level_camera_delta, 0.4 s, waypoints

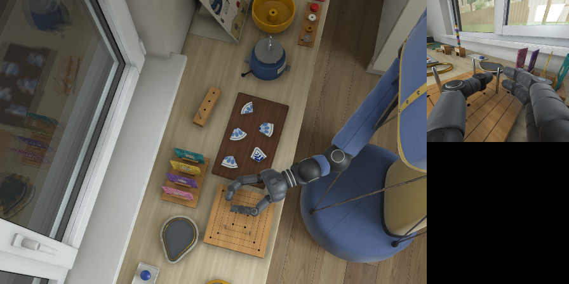R -4 1558 338, -93 9 -36, -37 -1 93, 18, tips 0 -21 176, 15 19 178, -15 20 178. Camera 1625, -4 94 33, 100 5 0

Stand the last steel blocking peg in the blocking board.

R507495503500500500502t500499500i500501500m500501500
